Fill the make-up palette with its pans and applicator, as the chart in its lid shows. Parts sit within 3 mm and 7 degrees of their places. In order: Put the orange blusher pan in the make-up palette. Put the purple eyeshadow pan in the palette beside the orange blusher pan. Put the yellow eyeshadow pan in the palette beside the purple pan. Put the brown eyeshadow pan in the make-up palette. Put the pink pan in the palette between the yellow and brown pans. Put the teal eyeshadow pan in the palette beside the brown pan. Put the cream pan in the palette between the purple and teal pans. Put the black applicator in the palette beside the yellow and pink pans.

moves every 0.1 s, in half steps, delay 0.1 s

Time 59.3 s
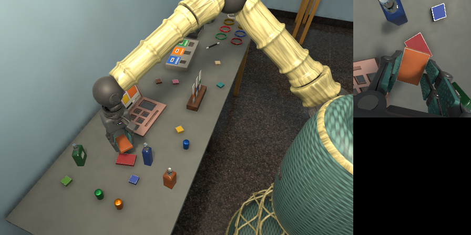C548 R453673386500600499421499439045e547577454

R520502607502476500500e542514576
R522502607500476500500e546516576
R525502603500476500500e548516574
R529502603500476498500e552518571
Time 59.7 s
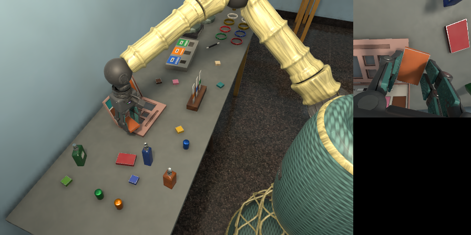C548 R457674409499600500433499426045e557581471

R533502602502476498500e554518569
R535504602502478500500e556520567
R533510596500478500500e553522563
R531522584500480498500e545526554
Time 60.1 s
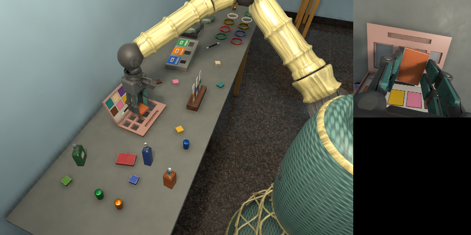C548 R464675431499600500447499415045e569585486

R521530563502486498500e530524538
R512532533502492500500
R505524512
R502510502
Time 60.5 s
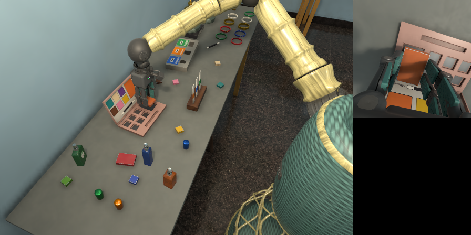C548 R468681443500600500455500410045e572589491

hold
hold
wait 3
R500498498
hold
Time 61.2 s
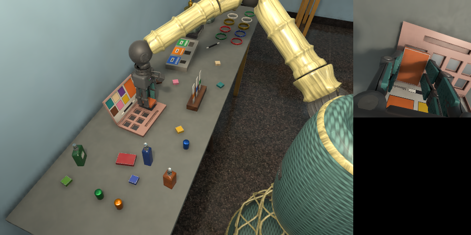C548 R468682443500600500455500411045e573589491

hold
R500500498
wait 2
R500502500
R500506500
R500510500
R500510500
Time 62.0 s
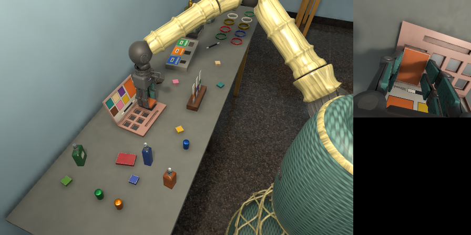C548 R468682443500600500455500411045e572589491

R500510500
R502510500
R502510500
R500508500
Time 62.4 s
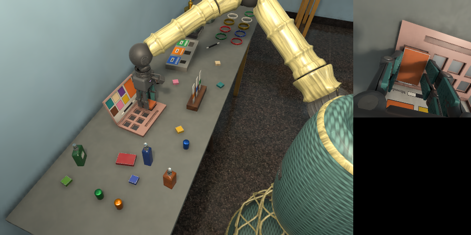C548 R469685443500600500455500411045e572590491

R500508500
R500510500
R500510500
R500510498e496512506
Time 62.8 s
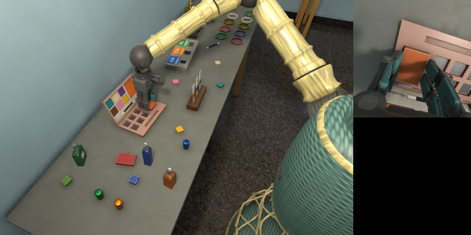C548 R469687443500600500455500411045e571591491

Re498510506
R500500500
hold
hold
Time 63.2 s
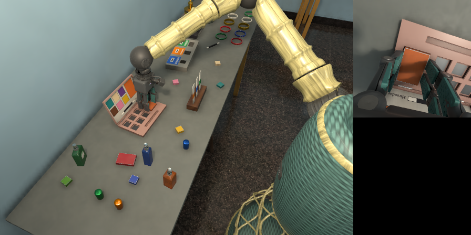C548 R469688443500600500455500411045e571592492

hold
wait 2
R500500498500500500510
R500500498500500500504
hold
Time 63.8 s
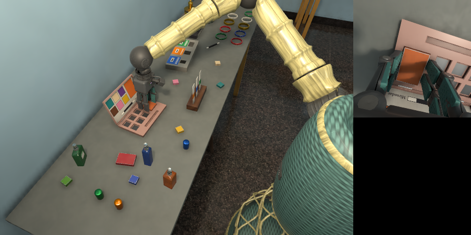C548 R469688443500600500455500411056e571592492

R500484500
R500462500
R502450506500490500500
R505452518500476500485
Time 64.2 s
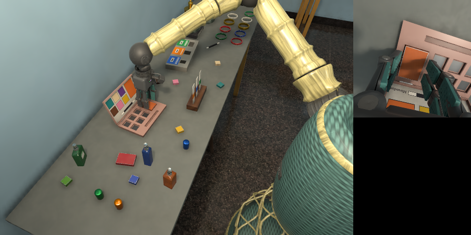C548 R469681444500600500458500409050e573589492

R506464530500468498500
R508480536500462498500e521514523
R506490536500460500500e519522525
R504492536500460500500e517520523
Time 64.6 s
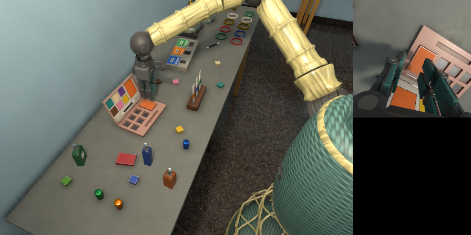C548 R470676451500600500484500401035e578591496

R502492536500462500500e515518519
R500494534500462500500e513516515
R498496534500460500500e509518514
R494496534500460500500e505516512
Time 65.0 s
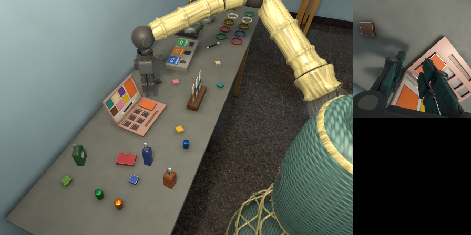C548 R470675458500600500509500400035e580594499

R490496535500462500500e501516510
R486498533502462500500e496518508
R482500531502460500500
R479500527500460500500
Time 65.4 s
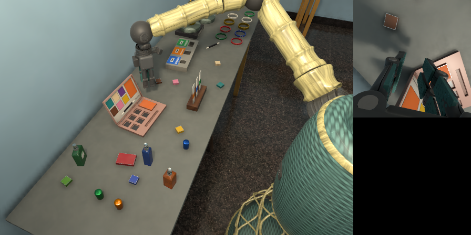C548 R468674465500600500538500407035e581598501

R475502525500460500500
R471502522500460500500
R469504518500462500500
R467506516500462500500e476520495
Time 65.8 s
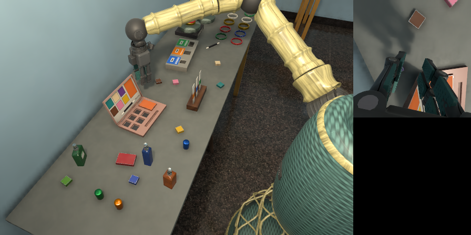C548 R461675471500600499566499425035e576602501

R465506512500460500500e474522495
R464508508500460500500e472518492
R464512504502464502500e471516490
R466518502502466502500
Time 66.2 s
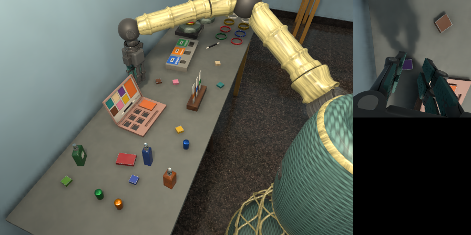C548 R454677473500600500585499447035e570606499

R472522499500472500500
R482526497500482500528
R490520499500492502500
hold
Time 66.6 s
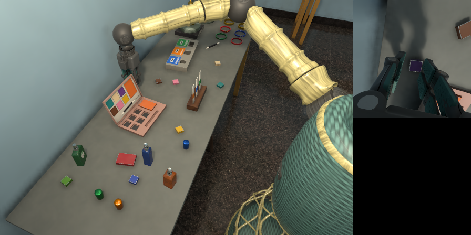C548 R449682473500600500592500460053e566609497

R500500498
hold
hold
hold
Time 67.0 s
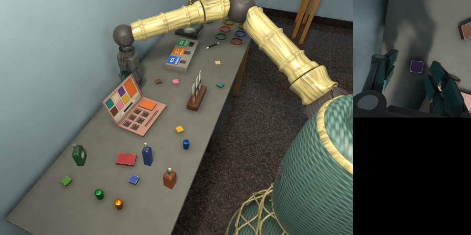C548 R449682473500600500592500460063e566609498

hold
R500502500
R500512496500504500500
R502524494500508500500
R502528494
R500524496500504500500
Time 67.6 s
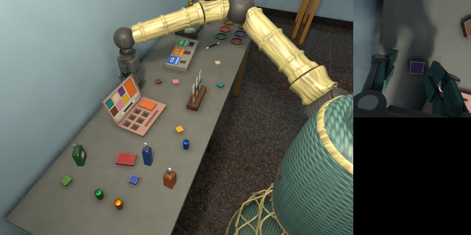C548 R449687472500600500590500457063e565610498

R500514498
R500506498e500510504
hold
R502500500
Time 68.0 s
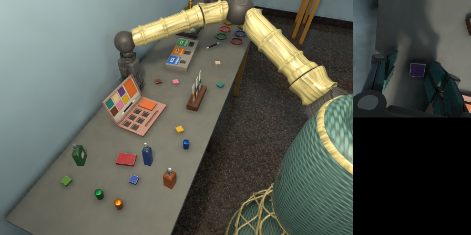C548 R449689472500600500590500456063e565612498

hold
R500498500500500500460
hold
hold
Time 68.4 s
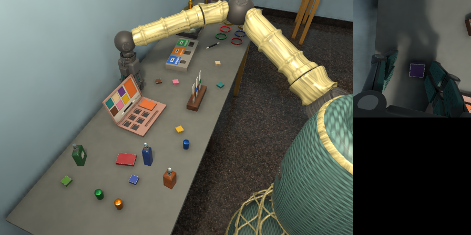C548 R449689472500600500590500456058e565612498

hold
hold
R500506500
R500496500
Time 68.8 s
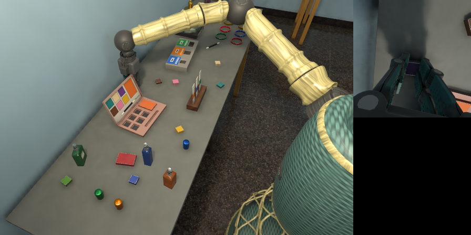C548 R449688472500600499590500456022e565611498

R500480500
R504462504502502500500
R513448511502504500500
R523454513500512500500
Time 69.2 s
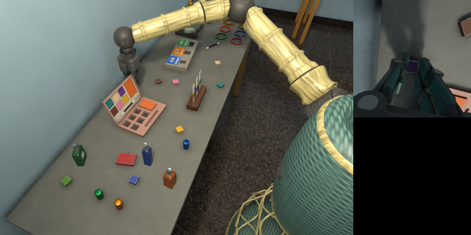C548 R451681474500600500589500454023e567608498

R534468506500522500500e533486516
R542480496500532500500
R546486490500536500500
R545490484500538500500
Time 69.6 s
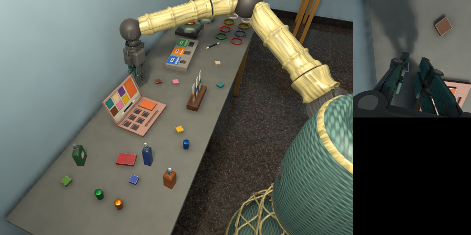C548 R459676474500600500577500437023e575604501

R545494480500538498500
R543496476500538498500e528488508
R538496470500538500500e524490507
R530496462500538500500e516486501
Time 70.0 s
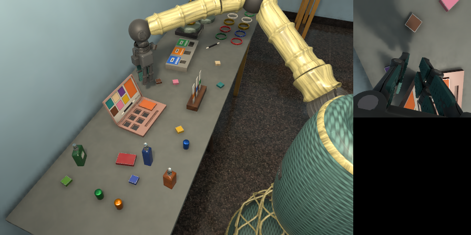C548 R468675468500600500556500417023e582601503

R522496457500538500500e506482494
R514496453500538498500e495480488
R505498452500538498500e487480483
R495498450500538500500e481480479
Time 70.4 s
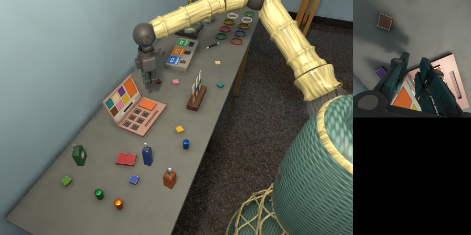C548 R471675459500600500530500405023e581597501

R489498450500538500500
R485498453500538500500
R483500453500538500500
R482502455500538500500
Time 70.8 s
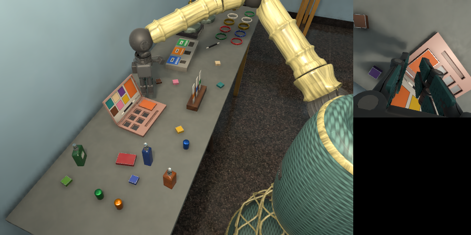C548 R468674449500600500502500400023e576592495

R478502455500538502500e471488474
R476504455500538502500
R476506457498538500500
R476512461498536500500
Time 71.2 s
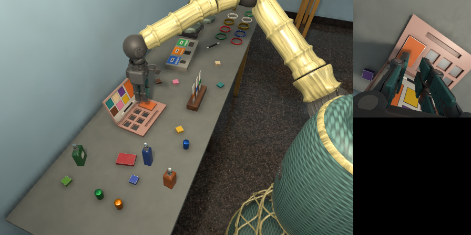C548 R463675439500600500474500403023e569589488

R476524463500534500500
R481534473500526500500e471504480
R489534485500514502500e480512493
R496524494
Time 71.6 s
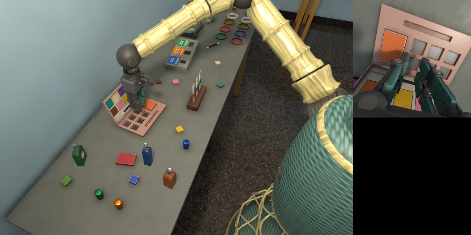C548 R459682434500600500456500410023e562589483

R500510498
R500502498500500500500
hold
hold
hold
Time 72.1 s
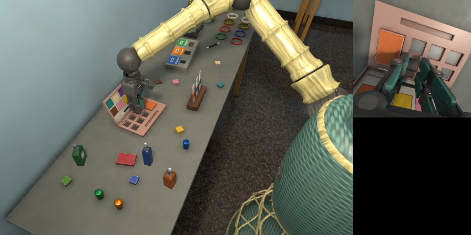C548 R459683433500600500455500410023e562589483

R504490506500492500512
R509480516500484500500
R515468527500474500500
R520462535500466500500
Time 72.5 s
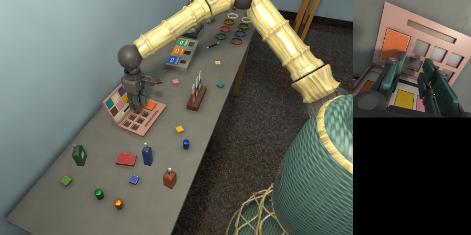C548 R461680437500600500466500406035e565589486

R520456539500462500500e536506530
R518458539500462498500e534510530
R516462541500462498500e531508526
R516464541500462500500e531506524
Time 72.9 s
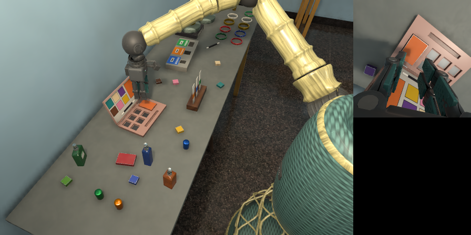C548 R465671445500600500494500400035e573590492

R514470541500462500500e529508524
R512474541500462500500e525510523
R508484542500462498500e519516521
R504492544500462500500
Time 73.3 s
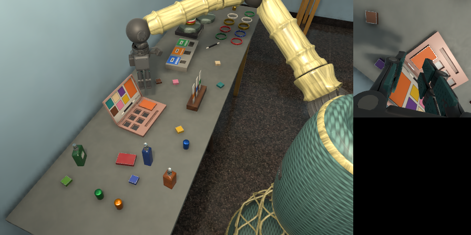C548 R468666453500600499519500402035e578592496

R500500544502462500500
R498506542502462500500
R492510540500462500500
R486514541500462500500e497526512
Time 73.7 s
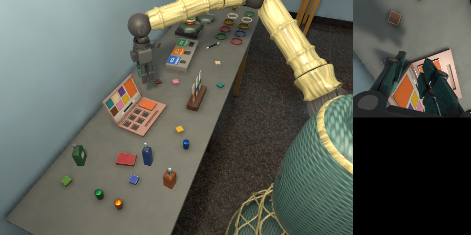C548 R467666464500600500549500413035e581596501

R478516539500462500500e488528509
R472518534500462500500e480526503
R467520526500462500500e476522497
R465522520502462500500e470522494
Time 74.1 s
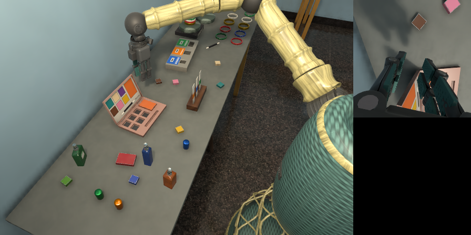C548 R462670472500600499572499430035e577602501

R461524516502462500500
R456528510500462500500
R458530502500466502500
R462532494500472502500
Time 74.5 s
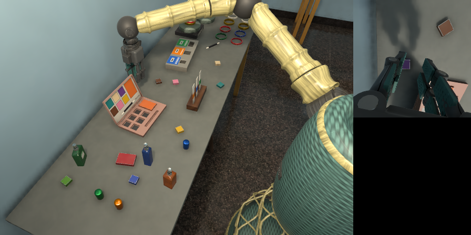C548 R453676474501600500588499452035e569607499

R474530491500480502500
R483528491500488500522
R494518494
hold
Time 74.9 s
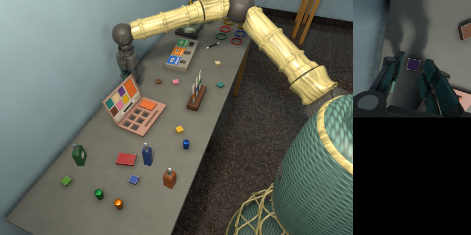C548 R449682473501600499592499462057e565609497

hold
hold
hold
hold
R500514500e498512504
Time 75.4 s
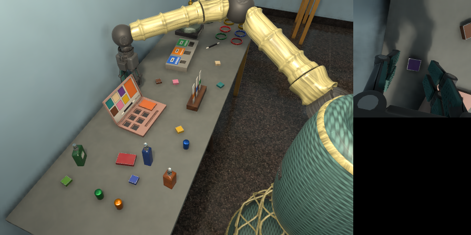C548 R449682473500600500592499462057e565609497

R498528500e494518504
R498534500e496516504
R500526500
R502516500
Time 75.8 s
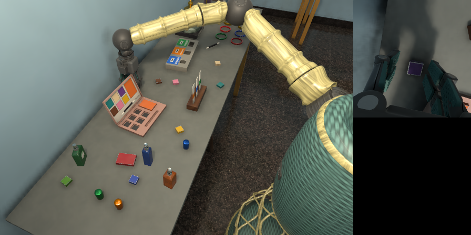C548 R448688473500600499592499462057e564612498

hold
R500502500
R500500498502500502466
hold
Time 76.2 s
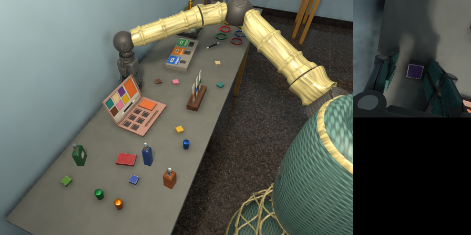C548 R448689473500600500592500461053e564613498

R500498498500500500500
R500498500
R500496500
R502480500
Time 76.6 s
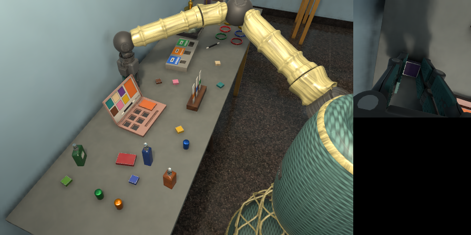C548 R448689473500600500592500462027e564613498

R502462502
R508448508500502500500
R517444511500506500500e522482507
R528448505500518500500e531480510
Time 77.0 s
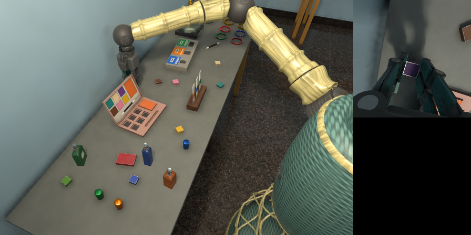C548 R450679475500600500591500460027e567608498

R538458492500530500500e533476510
R543468482500538498500e535474510
R545474478500540498500e533478510
R543480476500540500500
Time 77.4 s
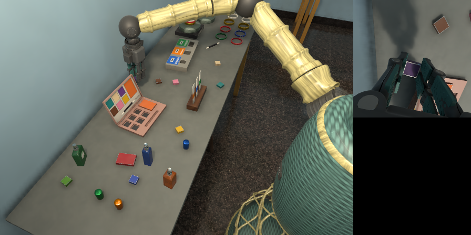C548 R459672472500600500578500438027e575603501

R541484474500538500500
R538490470500538498500
R536498468500538498500
R532504464500540500500e516490503
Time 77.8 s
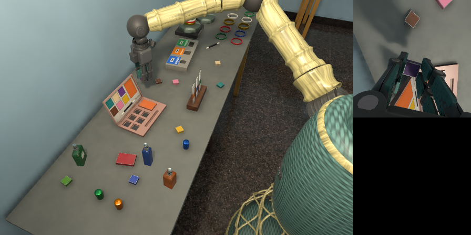C548 R467670466500600500557500418027e581599502

R526506461500540500500
R520508455500540500500
R512506453500538500500
R503506452500538500500
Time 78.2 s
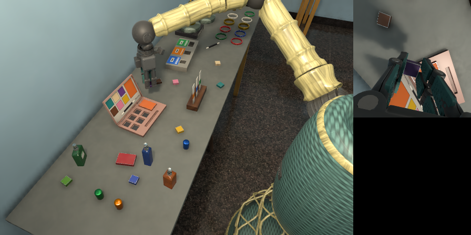C548 R471672458500600501534501406027e582596501

R495508452498540500500e479488481
R487508453500540500500e473490479
R484508455500538500500
R480508457500538500500
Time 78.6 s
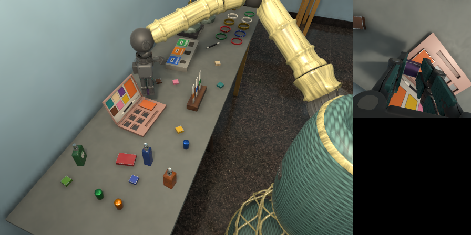C548 R470673447500600500501500400027e576592495

R476510459500538500500
R472512461500538502500
R472516461500538502500e464494470
R472522463500536500500
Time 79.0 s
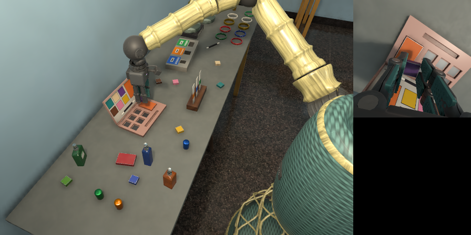C548 R464676438500600500473500404027e568589488

R472530469500532500500
R479534481500524502500
R489530489500514502500
R498518496
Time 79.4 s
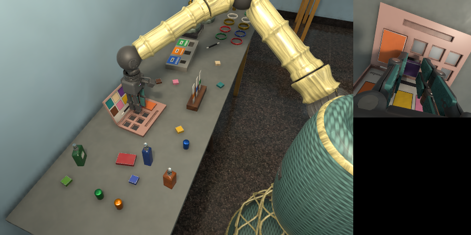C548 R459682434500600501456501410027e563589484

hold
hold
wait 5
R500502500
R498506500
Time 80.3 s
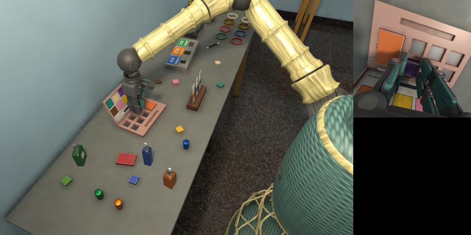C548 R459684433500600500455500410027e562589483

R498510500
R498510500e496512506
R500510500e496512506
R500510500
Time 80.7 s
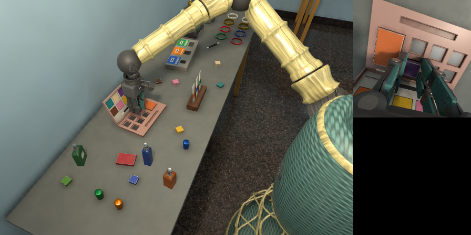C548 R459686434500600500455500410027e561591484

R500508500
R500508500
R500506500
hold
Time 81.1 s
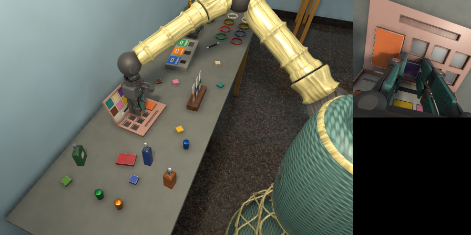C548 R459688434500600500456500410027e561592484

hold
R500500500
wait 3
R500500500500500500510
R500500500500500500503
R500492500
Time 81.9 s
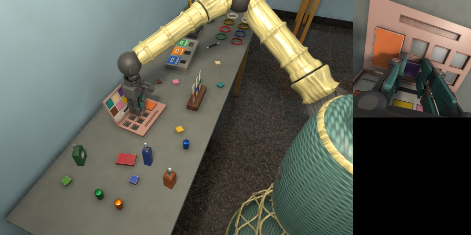C548 R459688434500600500455500410032e561592484

R500478498
R510458493500504500500
R535448480500514500500e530468500
R558454467500524500513e540462504
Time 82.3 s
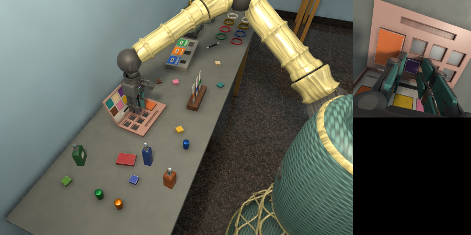C548 R461682433500600500453500412031e564587484

R576474458500532500500e544458504
R586490453500538500500e544458500
R590498453500538498500e544460498
R590500453500538498500e542460494
